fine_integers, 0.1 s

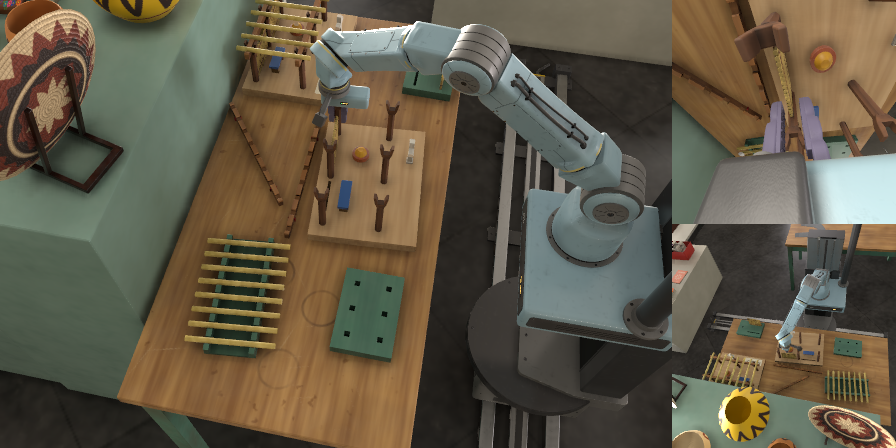R 655 -154 161, 0 0 -100, -100 -6 0, 16. Base. Camera 459 824 1294, 10 -52 -85, -98 -19 0
65543,-15357,16083,-22832,21514,30,1599,0,0,0

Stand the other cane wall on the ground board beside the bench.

63184,-18495,19200,-22688,21673,34,1600,3,6,-1
